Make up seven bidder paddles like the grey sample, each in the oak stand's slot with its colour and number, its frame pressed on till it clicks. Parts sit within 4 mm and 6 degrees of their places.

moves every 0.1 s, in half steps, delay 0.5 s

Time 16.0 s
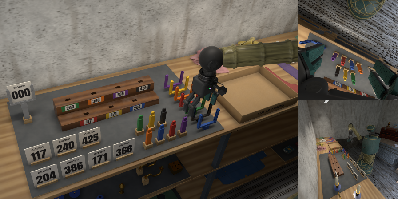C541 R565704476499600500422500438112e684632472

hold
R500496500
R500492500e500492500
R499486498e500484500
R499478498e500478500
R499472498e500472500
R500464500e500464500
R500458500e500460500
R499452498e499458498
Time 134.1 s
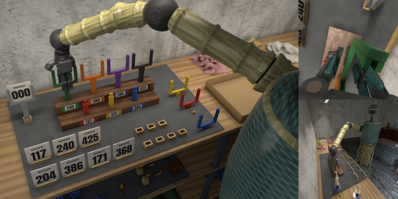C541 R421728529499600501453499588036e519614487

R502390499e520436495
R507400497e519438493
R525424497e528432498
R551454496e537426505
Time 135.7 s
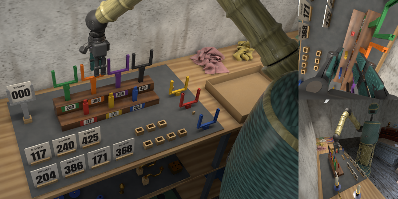C541 R461704527498600501453499588036e546567491

R608526494e539480513
R608526494e536482512
R607526492e536484512
R609526491e535488513
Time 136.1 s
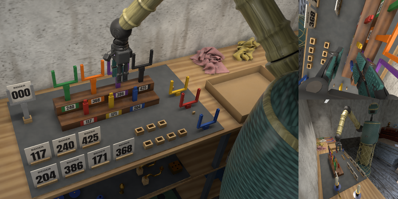C541 R485709526499600501453499588036e556559494

R609526491e530490512
R609526493e528492513
R609526493e526496514
R609526491e527498516
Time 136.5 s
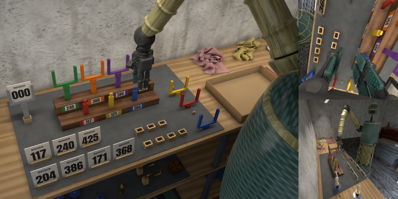C541 R509715524499600501453499588036e565555497

R609526491e524500518
R607526492e522504519
R607526492e521508521
R609526491e520512524
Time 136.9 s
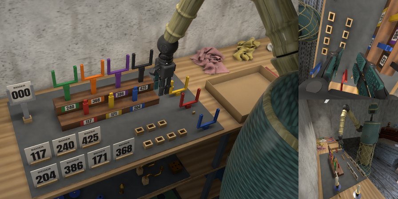C541 R533722522499600501453499588036e573552500

R609528491e519516526
R605530493e516522530
R594534494e508530532
R585540493e500540538
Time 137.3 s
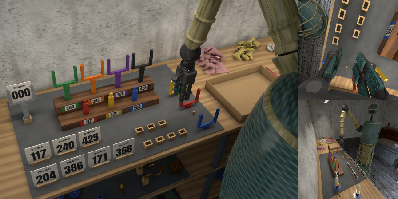C541 R557727521499600501453499588036e579553504

R553540495e488540530
R518530500e477532517
R502518499e481520507
Re491506500
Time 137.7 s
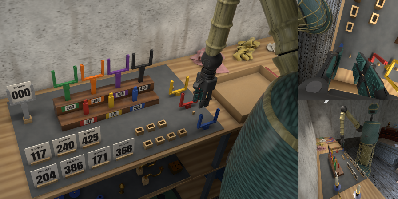C541 R579734520499600501453499588036e584556510

hold
hold
R499524498502502499500e481526511
R497550499e464554523
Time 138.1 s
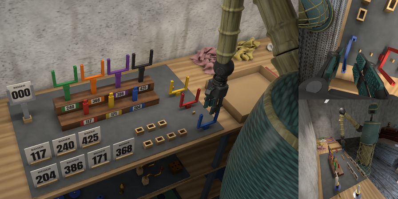C541 R592742519499600500453499588036e583564517

R498576501e451582532
R501590502e445600534
R502590499e453600533
R499576498e465586525
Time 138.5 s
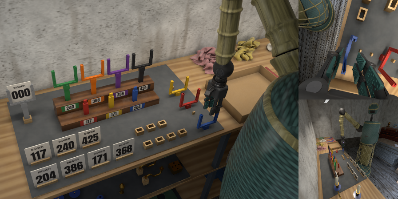C541 R592742519499600501453499588036e582565517

R499548498e478556515
R501522497e490528507
R499506498e496510502
Re500502500
